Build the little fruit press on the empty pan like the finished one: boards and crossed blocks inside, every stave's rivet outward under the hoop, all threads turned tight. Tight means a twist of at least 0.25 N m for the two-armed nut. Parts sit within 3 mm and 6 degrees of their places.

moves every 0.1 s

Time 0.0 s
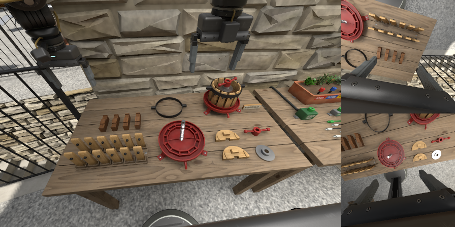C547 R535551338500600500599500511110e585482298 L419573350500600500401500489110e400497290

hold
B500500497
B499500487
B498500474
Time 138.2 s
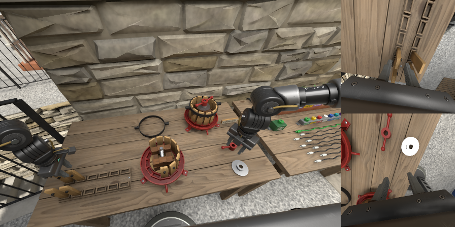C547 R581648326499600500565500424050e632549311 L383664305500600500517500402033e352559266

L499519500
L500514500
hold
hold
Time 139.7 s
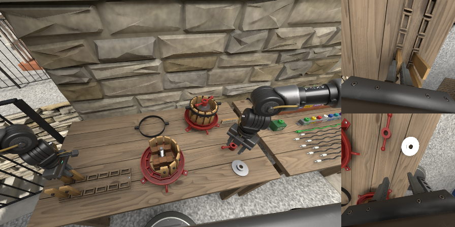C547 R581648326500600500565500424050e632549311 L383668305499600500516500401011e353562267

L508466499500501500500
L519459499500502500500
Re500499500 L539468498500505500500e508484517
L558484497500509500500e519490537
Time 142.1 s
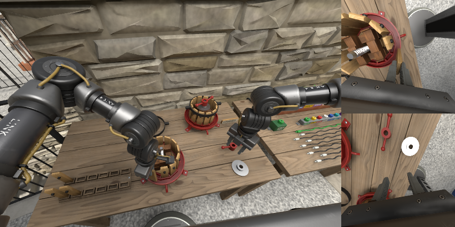C547 R581648326500600500565500424050e632548311 L483649299500600500465500406011e435551322

L507501518
L507503519
L505505513500499500500
L502508506
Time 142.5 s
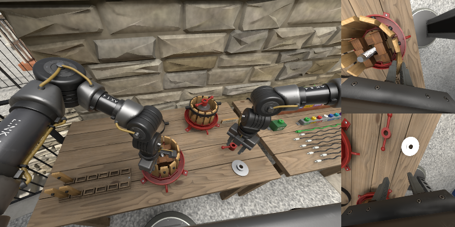C547 R581648326500600500565500424050e632548311 L486650305499600500466500406011e435552322

L501511502
L500514500
L500515500
L500514500
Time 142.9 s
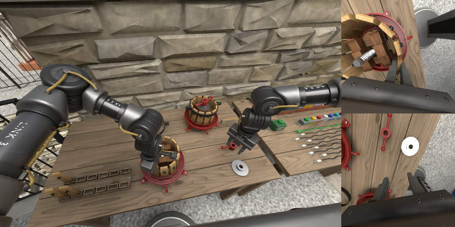C547 R581648326500600500565500424050e632548311 L486654306499600500466500406011e436556322

L500513500
L500508500
hold
hold
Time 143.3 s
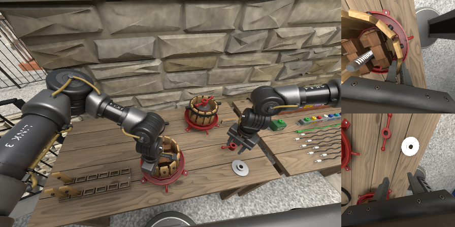C547 R581648326500600500565500424050e632548311 L486659306499600500466500406011e436559322

L499500500500500500513
hold
hold
L500500499
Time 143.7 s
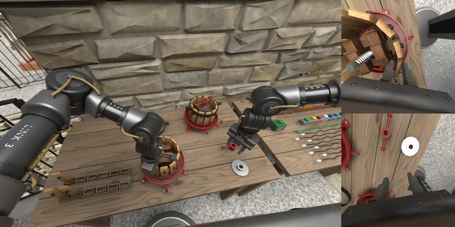C547 R581648326500600500565500424050e632548311 L486659306499600500466500406024e436559322

L500499499
L501492500
L500483500500499500509
L495473499500494500500
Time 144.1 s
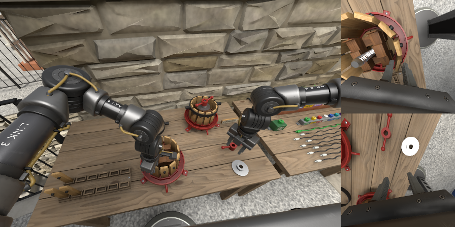C547 R581648326499600500565500424050e632548311 L486654306499600500467500406031e436557322

L487469497500487500500
L474480495500473500500
L462494493500461500500e463496495
L456504492500454500500e456503494
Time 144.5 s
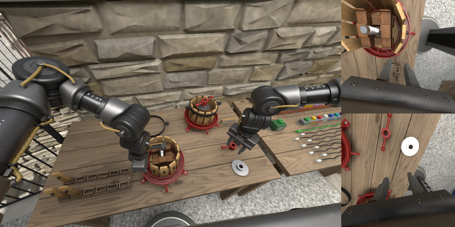C547 R581647326499600500565500424050e632548311 L475647304500600500507500400033e426550321

L454506492500453500500e456505491
L455506491500453500500e455503489
L456506491500453500500
L456504491500452500500
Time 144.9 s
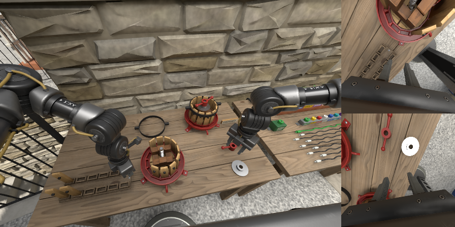C547 R581648326499600500565500424050e632549311 L457651301500600500567500425033e407553316

L456505491500452500500
L456506492500453500500
L455506492500453500500
Re500499500 L455505491500453501500e455501470
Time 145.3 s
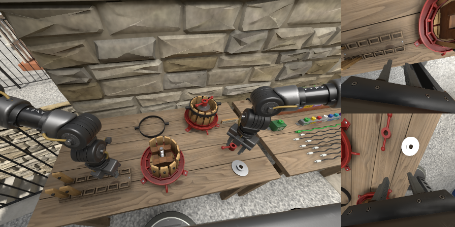C547 R581648326499600500565500424050e632549311 L439653297500600500598500482033e388555307

L455505491500452501500e457500468
L457505492500453500500e458499464
L457505492500453500500
L456505492500453500500
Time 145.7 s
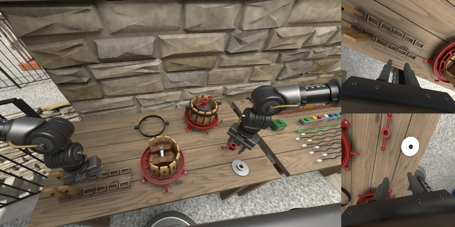C547 R581647326499600500565500424050e632548311 L421654294500600500589500546033e370554293

L455505491500453500500
L455505491500453500500e464507450
L456505491500453501500e468510449
L456505492500453501500e474507451
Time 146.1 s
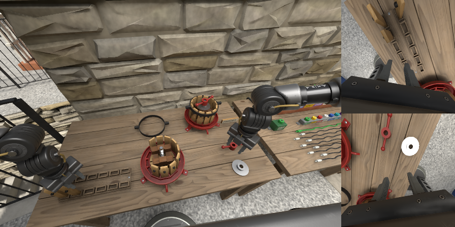C547 R581647326499600500565500424050e632548311 L404656291500600500542500591033e356557272

L457505492500455501500e479502455
L462505493500460500500
L469503494500467500500
L478502496500476500500
